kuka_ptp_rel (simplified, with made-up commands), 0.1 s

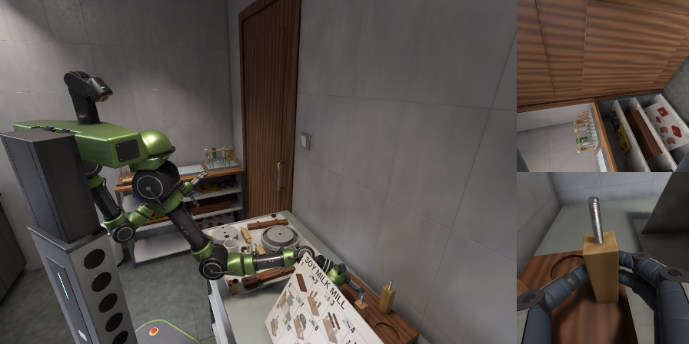R joints 61 20 79 -45 -35 150, 255 -871 98, -57 -74 -35, -79 61 -1, 23, tips 0 -20 143, 12 20 146, -12 20 146. L joints -18 6 126 -2 -101 -2, 597 61 187, 90 -29 -33, -30 13 -94, 126, tips 0 103 127, 12 -102 129, -12 -102 129. Torso joints 554. Base. Camera -405 -868 805, 82 45 -36, 48 -88 -1

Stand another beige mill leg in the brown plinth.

R: PTP_REL {A1 0.06, A2 0.04, A3 0.70, A4 0.80, A5 -0.49, A6 -0.96}
R: GRIP(8.4)
